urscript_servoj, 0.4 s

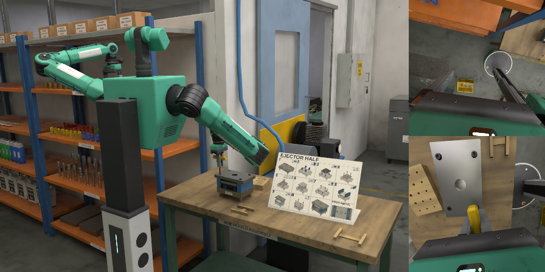R joints 42 26 -62 105 -132 104 152, 501 -94 194, 0 -5 -100, -100 -4 0, 15. L joints 41 122 -18 120 125 -100 17, 301 504 642, 0 0 -100, 0 -100 0, 110. Torso joints 867. Base. Camera -1069 -1122 773, 79 57 -22, 58 -82 -4
servoj([0.7382, 0.4488, -1.0821, 1.8316, -2.3002, 1.8132, 2.6473]) # right
rq_move(219) # right
servoj([0.7237, 2.1372, -0.3127, 2.0986, 2.1845, -1.7449, 0.2911]) # left
rq_move(0) # left
set_torso([0.867])
set_base([0.000, 0.000, 0.0000])

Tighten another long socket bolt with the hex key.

servoj([0.7594, 0.4560, -1.1041, 1.8338, -2.2826, 1.8066, 2.5501]) # right
rq_move(255) # right
